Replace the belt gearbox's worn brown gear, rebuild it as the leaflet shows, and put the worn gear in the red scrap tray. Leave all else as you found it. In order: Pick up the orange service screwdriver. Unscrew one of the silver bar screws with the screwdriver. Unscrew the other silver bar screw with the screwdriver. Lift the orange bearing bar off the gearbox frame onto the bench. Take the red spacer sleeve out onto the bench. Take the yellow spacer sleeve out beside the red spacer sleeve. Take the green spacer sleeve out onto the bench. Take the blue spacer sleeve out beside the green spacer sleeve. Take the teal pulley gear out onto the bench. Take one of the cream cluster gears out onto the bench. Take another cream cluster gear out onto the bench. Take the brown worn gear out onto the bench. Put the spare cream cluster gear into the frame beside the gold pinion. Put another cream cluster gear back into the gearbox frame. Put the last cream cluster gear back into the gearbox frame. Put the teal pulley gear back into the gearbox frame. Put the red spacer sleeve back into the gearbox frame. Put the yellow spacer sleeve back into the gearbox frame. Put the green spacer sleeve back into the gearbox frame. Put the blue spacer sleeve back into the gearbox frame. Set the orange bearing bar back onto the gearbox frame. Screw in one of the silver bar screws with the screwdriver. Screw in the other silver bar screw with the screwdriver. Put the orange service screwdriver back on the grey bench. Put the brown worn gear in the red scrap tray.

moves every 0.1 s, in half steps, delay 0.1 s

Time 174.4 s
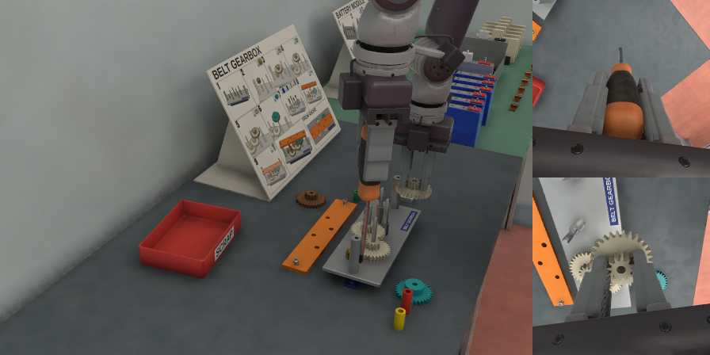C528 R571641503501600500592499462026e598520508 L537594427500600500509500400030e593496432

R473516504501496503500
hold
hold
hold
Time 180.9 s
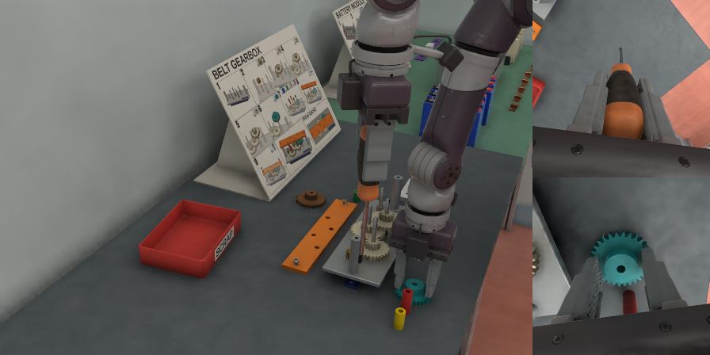C528 R570672468500600500589500455042e593549481 L537594427500600500509500400030e593496432

R502498501500500500471
R502498501
R502492501
R502466501
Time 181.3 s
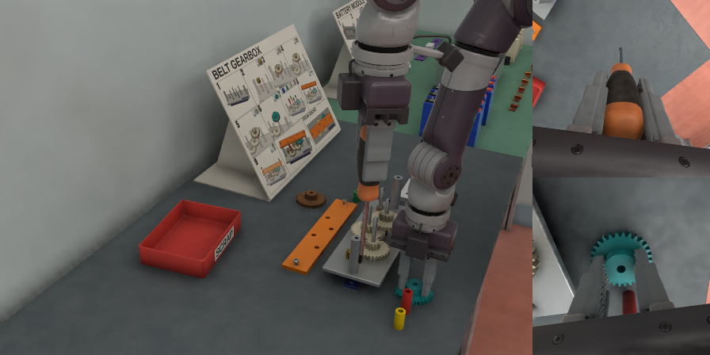C528 R570672468500600500589500455029e593549481 L537594427500600500509500400030e593496432

R503434502
R504410501
R504398505
R499400523501502498500
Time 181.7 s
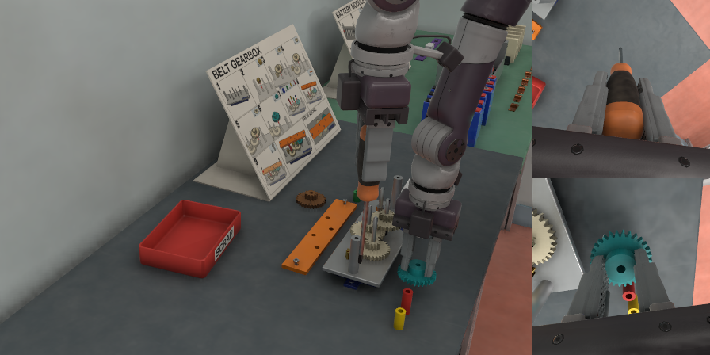C528 R570659468499600499589500455029e596538483 L537594427500600500509500400030e593496432

R494414549
R489446577501504498500
R484476598503504499500
R483492607503504499500
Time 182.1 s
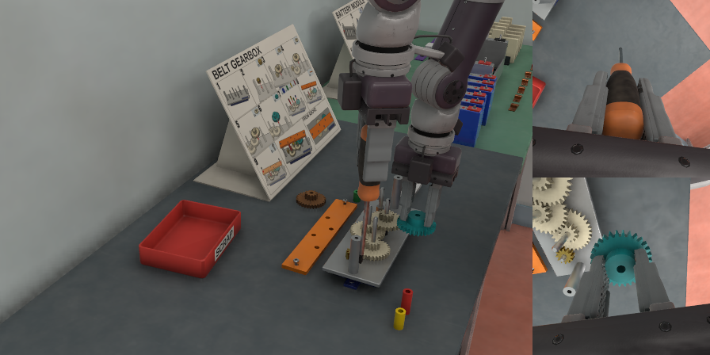C528 R569642478500600499589500453029e599523493 L537594427500600501509501400030e593496432

R485496608503506499500
R483498607
R484500605502504501500
R490512583502504501500
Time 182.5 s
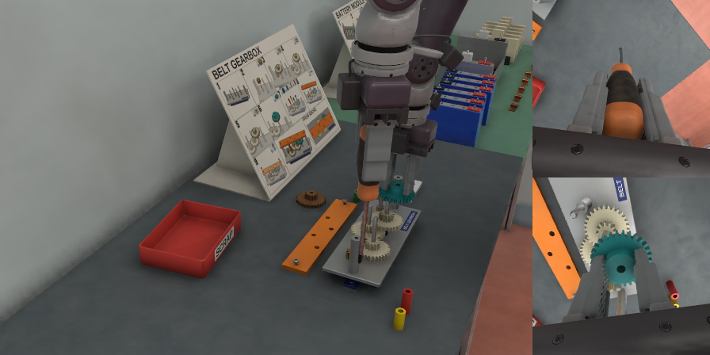C528 R564641501500600499587499451029e596521507 L537594427500600500509500400030e593496432

R495524554
R498518528
hold
hold
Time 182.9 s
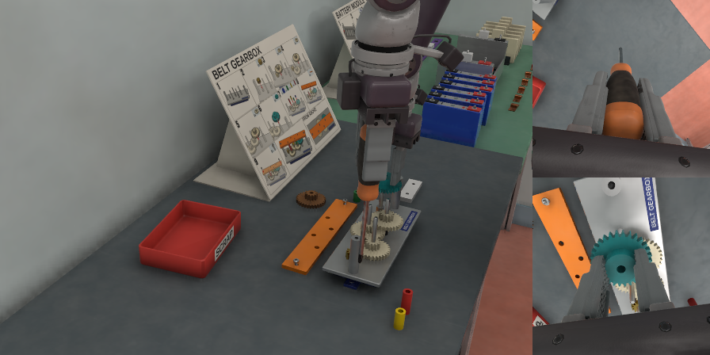C528 R562644514500600500586500449029e593524515 L537594427500600500509500400030e593496432

hold
hold
R502504501500502500500
R502508501
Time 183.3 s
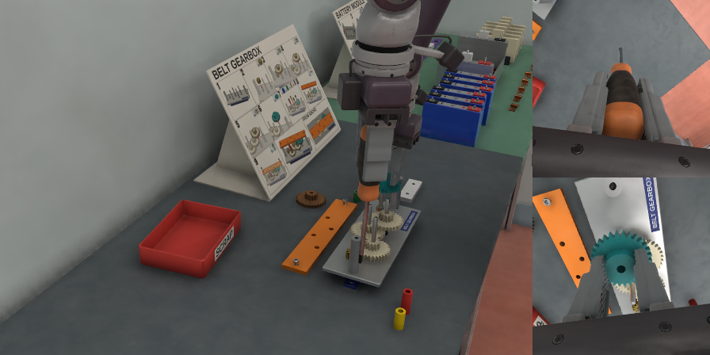C528 R562644514500600500586500449029e593524515 L537594427500600500509500400030e593496432

R502510501
R502510501
R503508499
R503508499
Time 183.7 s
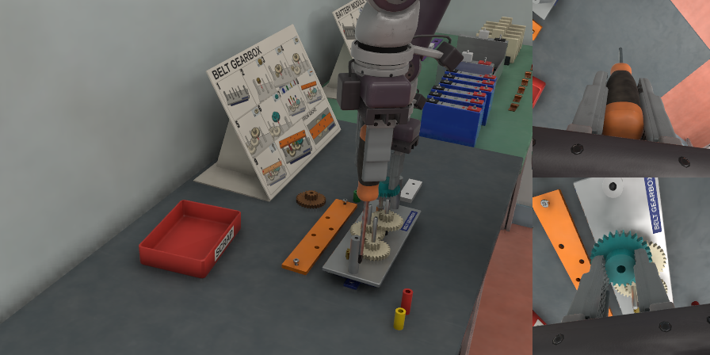C528 R562647514500600500586500448029e592526515 L537594427500600500509500400030e593496432

R503510502
R503510502
R503508499
R503508499
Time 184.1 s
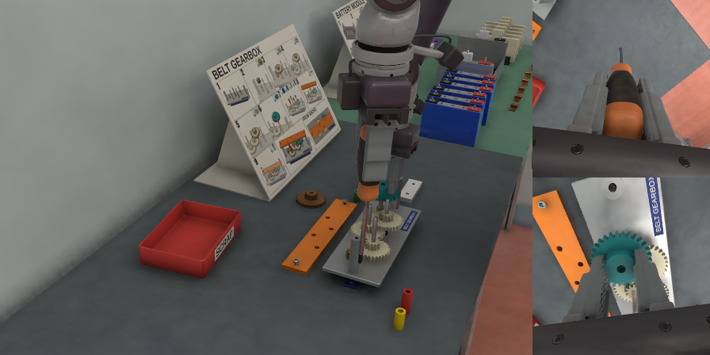C528 R562649514500600500586500448029e591528515 L537594427500600500509500400030e593496432

R502510501
R503510502
R504508501
R503508499
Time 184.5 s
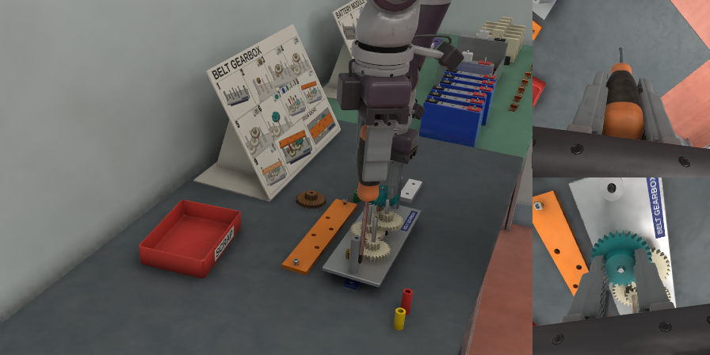C528 R562652514500600500586500448029e590530515 L537594427500600500509500400030e593496432

R503510499
R502510501
R503510502
R504510501
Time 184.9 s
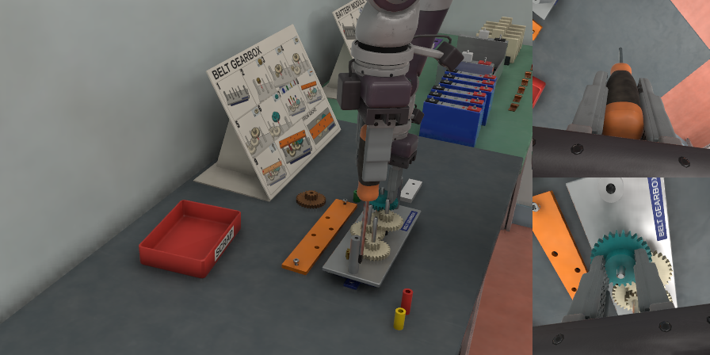C528 R562654514500600500586500448029e589532515 L537594427500600500509500400030e593496432

R503508499
R503508499
hold
R502498501
